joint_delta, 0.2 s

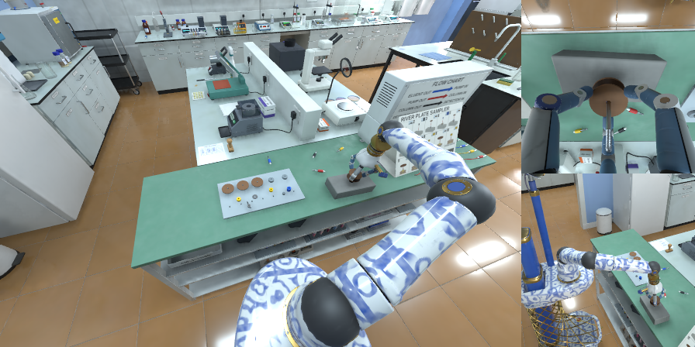R joints 70 62 65 74 -53 68 -78, 546 -340 107, 15 2 -99, 33 94 7, 52, tips 0 -33 146, 30 17 146, -29 17 146. Torso joints 509. Base. Camera 19 143 732, 67 -7 -74, -10 -99 0

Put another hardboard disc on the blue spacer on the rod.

R500500499502499498501485t500506499i492495498m508496498 B500500500
